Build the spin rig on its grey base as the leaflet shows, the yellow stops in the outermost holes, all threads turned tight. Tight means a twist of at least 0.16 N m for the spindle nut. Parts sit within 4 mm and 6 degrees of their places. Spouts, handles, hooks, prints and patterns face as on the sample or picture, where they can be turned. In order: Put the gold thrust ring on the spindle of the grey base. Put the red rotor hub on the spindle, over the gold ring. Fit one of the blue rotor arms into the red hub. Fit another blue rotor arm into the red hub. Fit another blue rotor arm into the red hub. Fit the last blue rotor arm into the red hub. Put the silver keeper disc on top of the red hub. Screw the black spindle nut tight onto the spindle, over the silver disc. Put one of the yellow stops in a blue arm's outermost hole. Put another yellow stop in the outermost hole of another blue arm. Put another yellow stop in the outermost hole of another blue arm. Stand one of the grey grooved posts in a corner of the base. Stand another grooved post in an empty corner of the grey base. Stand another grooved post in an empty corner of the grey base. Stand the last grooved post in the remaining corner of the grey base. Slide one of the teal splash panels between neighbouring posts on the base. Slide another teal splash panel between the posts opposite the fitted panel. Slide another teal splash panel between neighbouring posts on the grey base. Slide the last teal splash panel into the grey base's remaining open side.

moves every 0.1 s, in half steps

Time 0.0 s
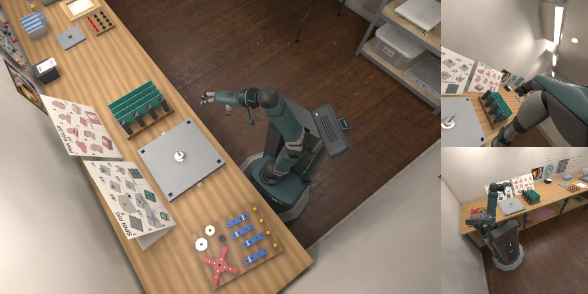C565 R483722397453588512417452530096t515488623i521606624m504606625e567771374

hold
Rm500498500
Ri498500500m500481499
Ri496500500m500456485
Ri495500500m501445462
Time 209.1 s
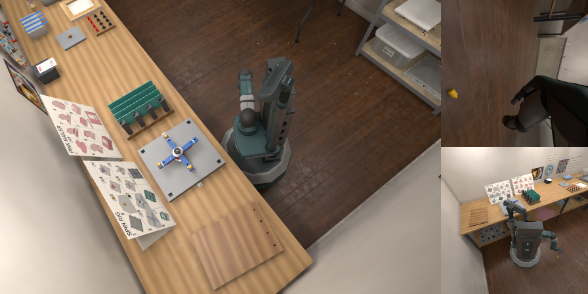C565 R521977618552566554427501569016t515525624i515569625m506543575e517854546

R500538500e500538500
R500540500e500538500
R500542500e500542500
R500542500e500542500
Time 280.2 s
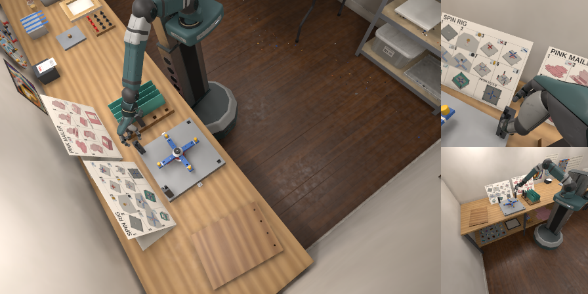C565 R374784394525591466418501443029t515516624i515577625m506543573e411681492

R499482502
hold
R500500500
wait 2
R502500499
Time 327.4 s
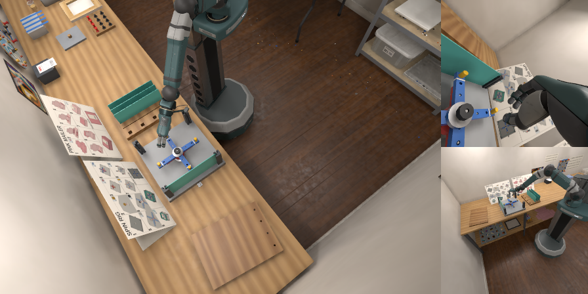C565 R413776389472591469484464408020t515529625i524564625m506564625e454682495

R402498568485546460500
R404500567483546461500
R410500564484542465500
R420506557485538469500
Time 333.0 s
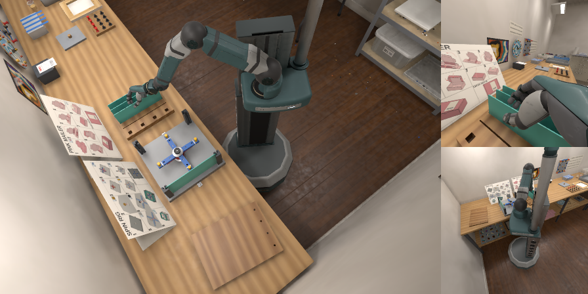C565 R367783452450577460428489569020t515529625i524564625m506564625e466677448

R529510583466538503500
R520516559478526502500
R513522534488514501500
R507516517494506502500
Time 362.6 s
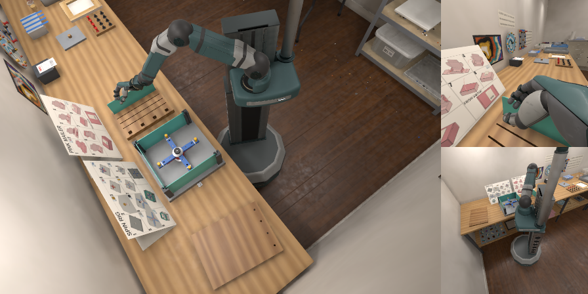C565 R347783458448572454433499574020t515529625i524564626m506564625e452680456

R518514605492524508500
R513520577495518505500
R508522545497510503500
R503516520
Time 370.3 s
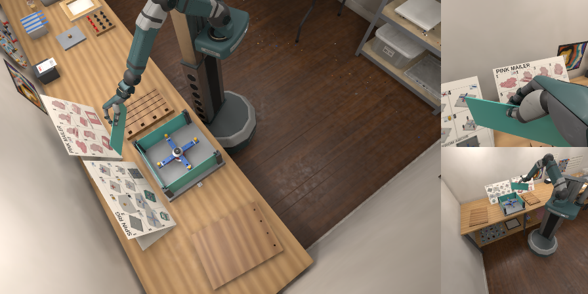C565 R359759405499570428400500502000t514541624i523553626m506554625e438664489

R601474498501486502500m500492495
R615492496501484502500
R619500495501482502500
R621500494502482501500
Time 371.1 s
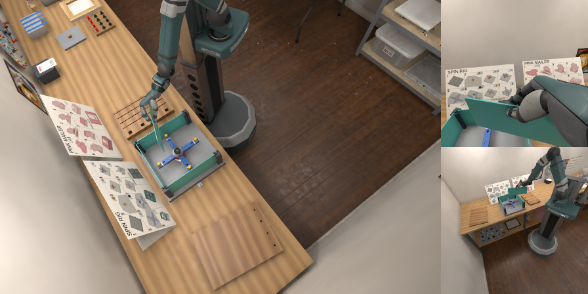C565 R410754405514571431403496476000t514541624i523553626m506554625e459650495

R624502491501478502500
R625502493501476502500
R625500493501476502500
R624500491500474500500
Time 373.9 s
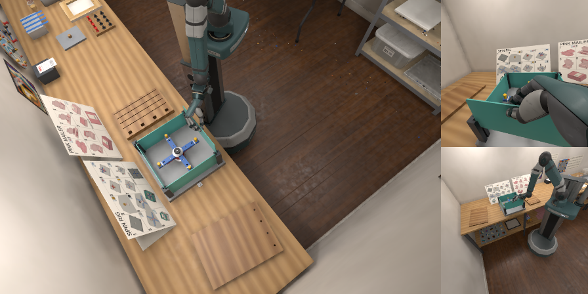C565 R459774403537567436414499449000t514541624i523553626m506554624e470658478

R502562501
R500560500
R500554500
R500538500
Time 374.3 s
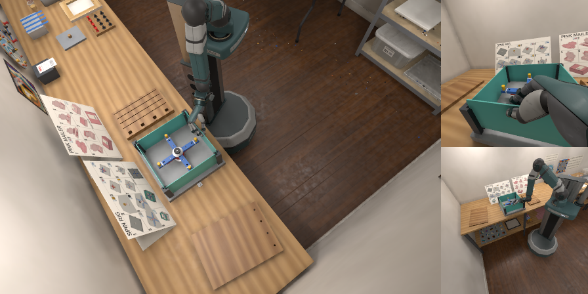C565 R460788403537566435414498449000t514541624i523553626m506554624e467669468

R500522500
R501510502
R500504500
R500500500500500500500
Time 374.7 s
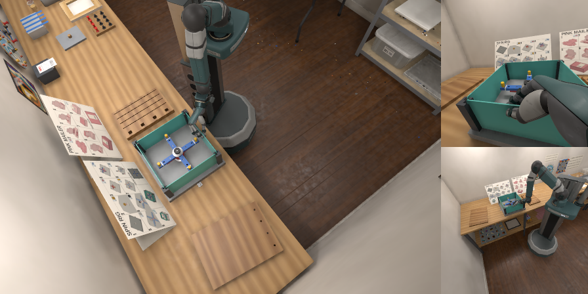C565 R460791403537566435414498449000t515541624i523553626m506554624e467672465

hold
R500502500t503515495i499491497m500494498
Rt501505498i500497499m500498499
Rt500499500i499501500m500501500
Rt500497500i499503500m500503500
R502496499t500496500i499505500m500505500
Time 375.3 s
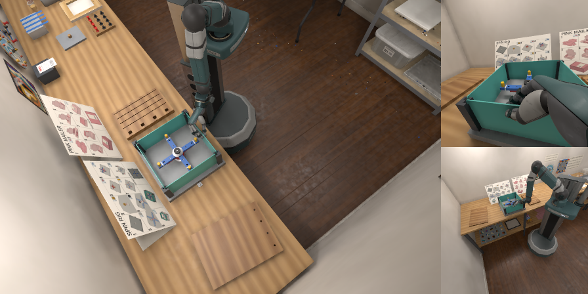C565 R460791404537566435414498449002t515538624i523555626m506556625e466672465

R500482500t500490499i501515500m500511500
R500466500t500494500i501507499m500506500
R500442500t500485500i501514499m500514500
R500418500t500476501i500521500m500523501
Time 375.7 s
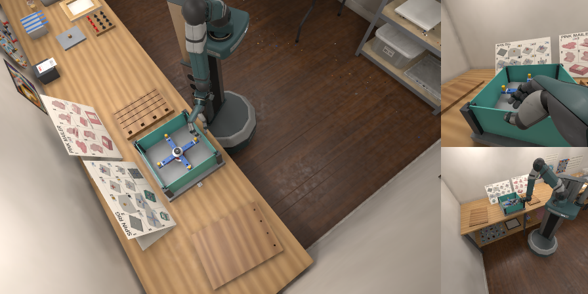C565 R460786404537566435414498449018t515531624i524564625m506564625e468666471

R500400500t500467500i500531500m500529501
R502394499t500474500i500525500m500525500
R502410501
R502436499
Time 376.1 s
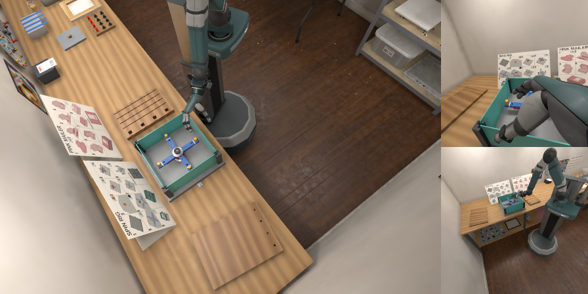C565 R460763404537566435414498449087t515496625i524598626m507598625e473650488

R499468498
R499490498
hold
hold
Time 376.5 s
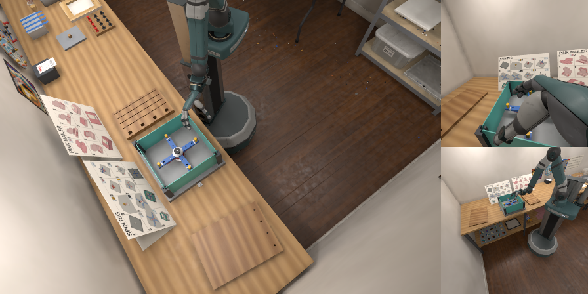C565 R460758403537566435414498449090t515495625i524599626m507599625e474648492

hold
hold
hold
hold
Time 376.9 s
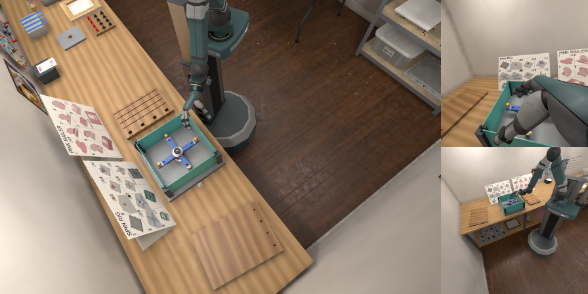C565 R460759403537566435414498449090t515495625i524599626m507599625e474648492

hold
hold
hold
hold
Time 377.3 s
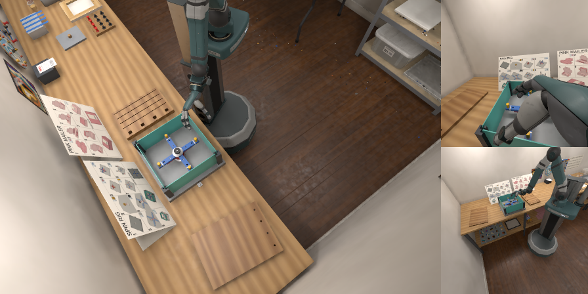C565 R460759403537566435414498449090t515495625i524599626m507599625e474648492

done
